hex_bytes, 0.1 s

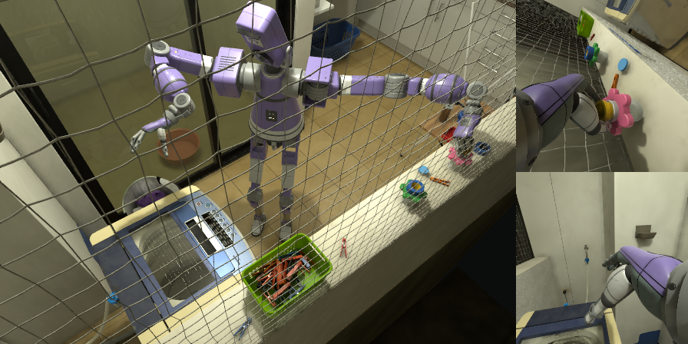R -422 1011 890, -17 68 -72, -91 -39 -15, 96, tips 15 -12 123, 21 106 124, 4 106 125, -13 107 122. L 772 1075 929, 35 84 -42, 76 0 64, 20, tips 15 -22 124, 15 -70 125, 6 -45 63, -10 -43 56. Base. Camera 2300, -2 79 62, 100 2 0

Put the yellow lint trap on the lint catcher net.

800800800800800800000800800800800800800800800800800800800801803804800800800F42800800800800800800800800800800800800800800800
